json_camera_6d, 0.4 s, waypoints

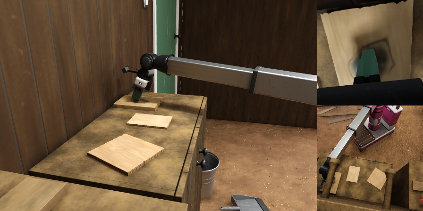R -106 -42 1169, -37 85 38, 20 -33 92, 0. Camera 387, 0 -94 -33
{"arm": {"position": [-0.106, -0.042, 1.169], "rotation": [-0.908, -0.415, 0.048, 0.198, -0.326, 0.924], "gripper": 0.000}}

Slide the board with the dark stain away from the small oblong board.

{"arm": {"position": [-0.038, -0.044, 1.184], "rotation": [-0.910, -0.413, 0.050, 0.198, -0.326, 0.924], "gripper": 0.000}}
